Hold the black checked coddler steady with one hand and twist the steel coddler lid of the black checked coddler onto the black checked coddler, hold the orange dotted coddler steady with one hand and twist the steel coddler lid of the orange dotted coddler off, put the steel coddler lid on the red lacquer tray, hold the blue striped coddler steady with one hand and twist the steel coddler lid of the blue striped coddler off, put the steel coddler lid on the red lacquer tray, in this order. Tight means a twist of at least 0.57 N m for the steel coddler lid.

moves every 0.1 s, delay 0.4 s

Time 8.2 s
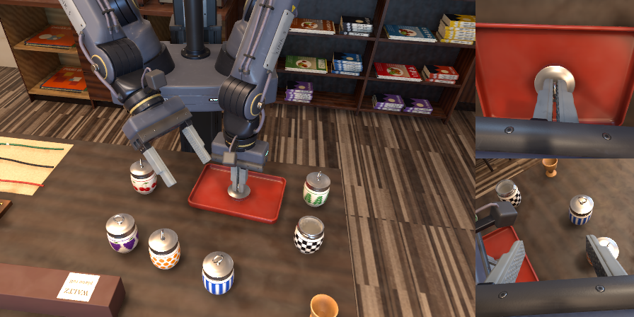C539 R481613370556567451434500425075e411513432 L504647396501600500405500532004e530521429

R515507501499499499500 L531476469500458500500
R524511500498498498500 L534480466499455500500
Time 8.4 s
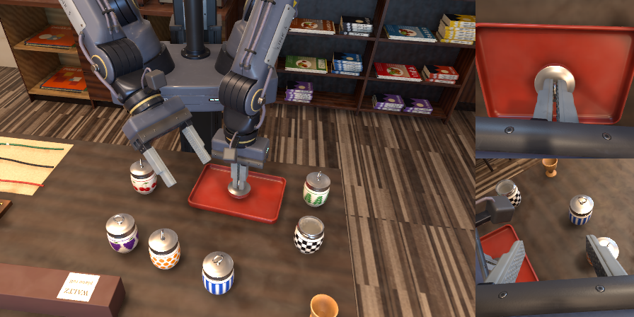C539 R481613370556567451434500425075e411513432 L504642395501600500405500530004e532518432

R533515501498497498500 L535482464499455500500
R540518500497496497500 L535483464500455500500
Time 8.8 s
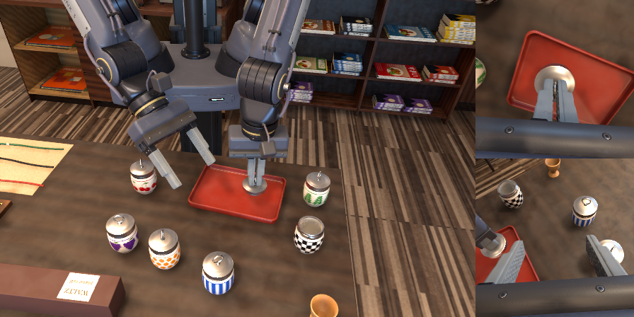C539 R486615370557567452435500424075e418514430 L515632383500600500402500480004e535517434

R547521501497495495500 L529492471499469500500
R543519501497495496500 L519500480499481499500
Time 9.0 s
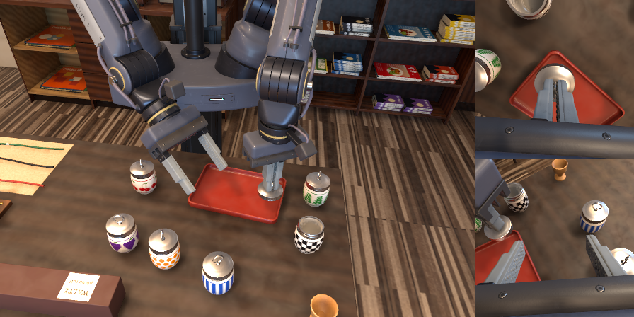C539 R496619369560564452438500422075e426518426 L524627374500600501418500442004e535518433

R536516501497496497500 L510507490500492499500
R528512501498498497500 L504506496
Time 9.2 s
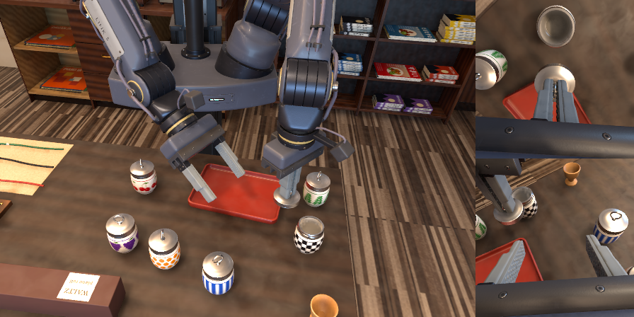C539 R503623369563562453440500420075e433523423 L530625368500600500434500425004e536521430

R519509501499499498500
R510504501 L499499501
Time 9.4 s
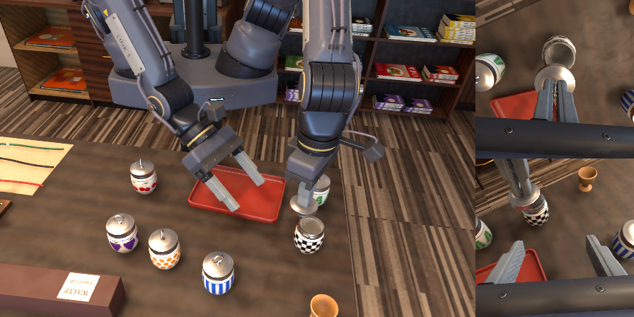C539 R513628369567559454443500418075e440529420 L536624362500600500451500413004e536524428

hold
R499499501
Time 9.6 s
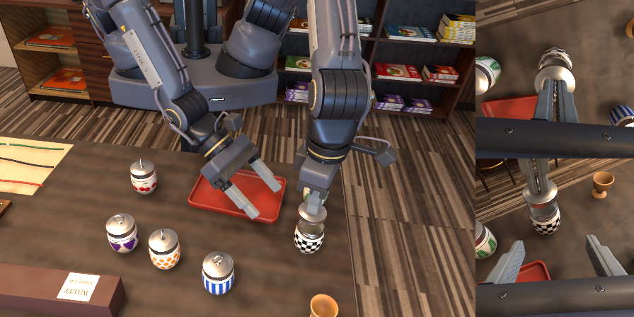C539 R521632369569556455445500416075e445533419 L537626360500600501454501411004e536526426

R499499501
hold
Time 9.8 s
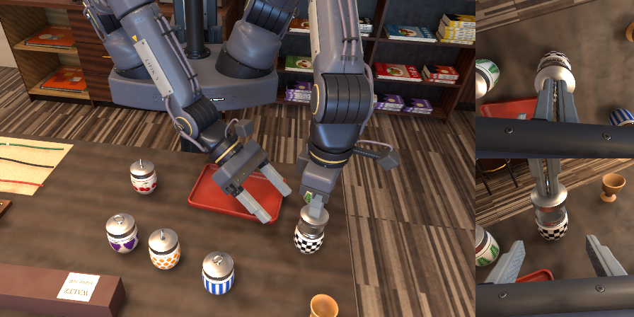C539 R524633369570556455446500416075e447534418 L538626360500600500454500411004e536526426

hold
hold
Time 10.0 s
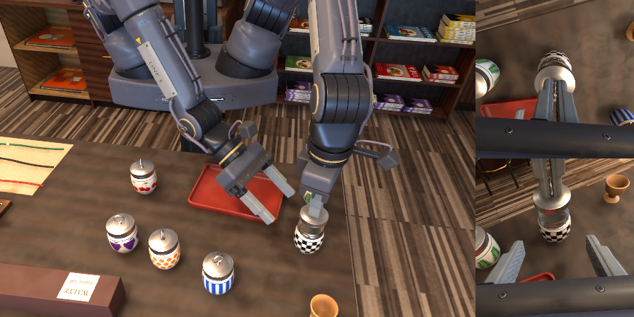C539 R524633369570556455446500416075e447534418 L537626360500600500454500411004e536526427

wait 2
R506504497 L499501501
R513510492 L499503502
R521517487 L499505502
R525520485 L500506501
R523518487 L500505501
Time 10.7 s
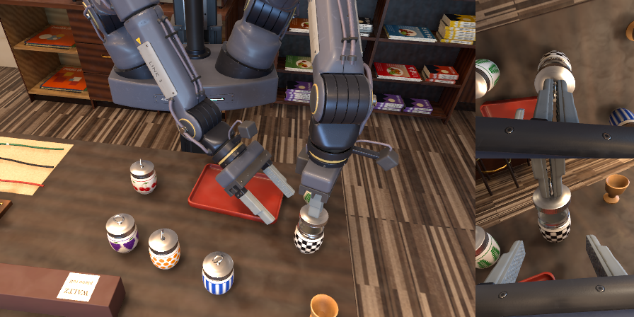C539 R525634368570556455446500416075e448535418 L537627360500600500454500411004e536526426

R518514489 L499504501
R511508493 L499502501499500500500
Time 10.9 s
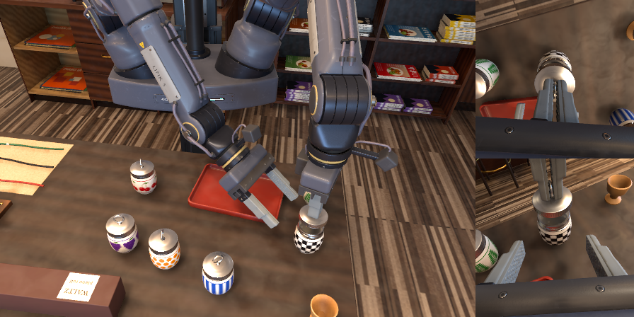C539 R528636366570556455446500416075e450540416 L537627360500600500454500411004e536526426

R505504497500500500460
R502501500500500500460
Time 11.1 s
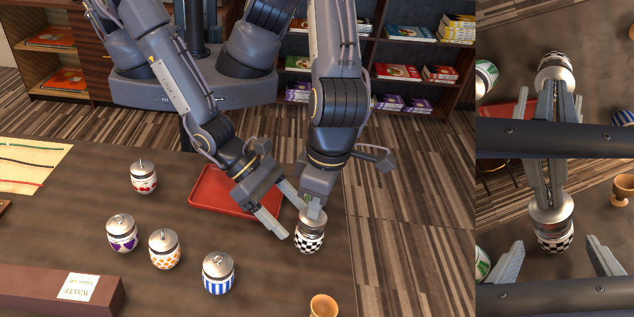C539 R534641363570556455446500416075e453547415 L537629360500600500454501411004e536527426

R500499500500500500460
R500499501500500500460
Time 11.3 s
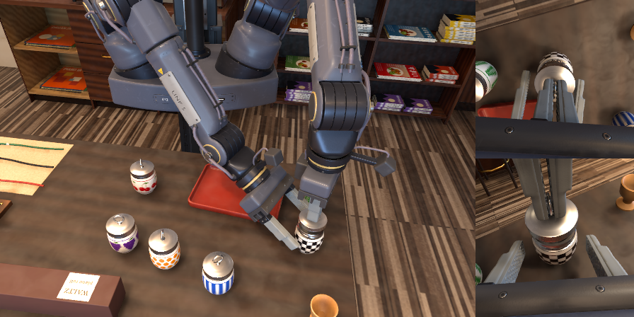C539 R537644360570556455446500416075e455550414 L537630360500600500454500411004e536527425

R499499501500500500460
R499499501499500500490
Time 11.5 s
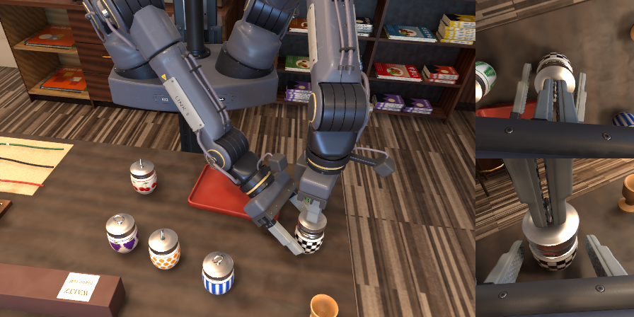C539 R538644360570556455446500416074e455551414 L537630360500600500454500411004e536527426

R499499501500500500490
R499499501500500500490
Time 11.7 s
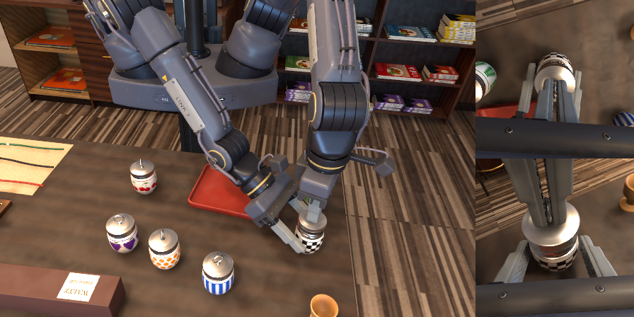C539 R538644360570556455446500416054e455551414 L537630360500600500454500411004e537527426

hold
hold
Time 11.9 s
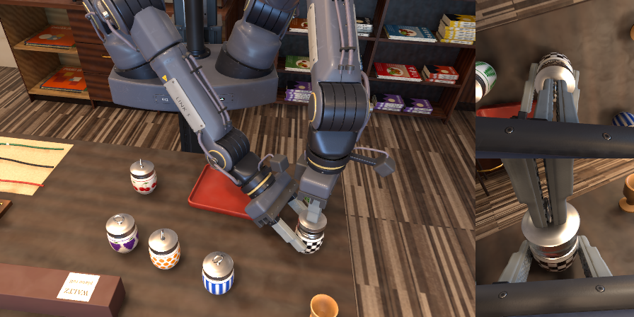C539 R538644360570556455446500416054e455551414 L537630360500600500454500411004e537527426

hold
hold
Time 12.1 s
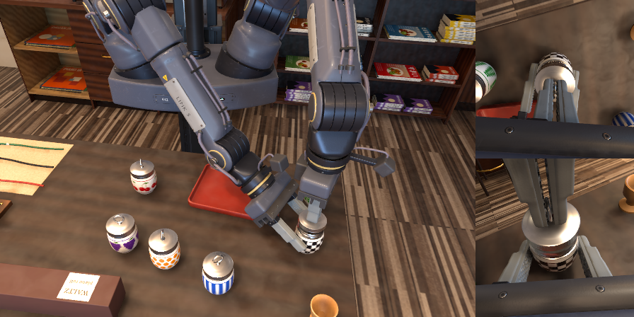C539 R538644360570556455446500416054e455551414 L537630360500600500454500411004e537527426

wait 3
R499498501
hold
hold
